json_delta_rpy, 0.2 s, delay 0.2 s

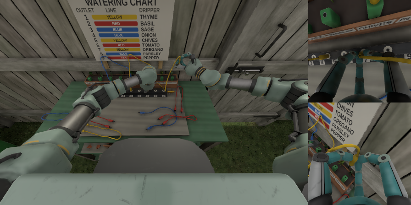R 682 -160 294, 85 52 -3, 52 -85 -1, 7, tips 0 -25 131, 5 -1 132, -5 -1 131. L 651 59 69, 43 15 -89, 34 -94 1, 4, tips 0 18 144, 4 -4 149, -5 -3 147. Base. Head 0 53. Camera 95 -1 631, 60 0 -80, 0 -100 0

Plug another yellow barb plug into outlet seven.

{"right": {"position": {"x": 0.3, "y": -0.1, "z": -0.2}, "grip": 0.13}, "left": {"position": {"x": 1.4, "y": -1.4, "z": -0.2}, "grip": 0.35}}
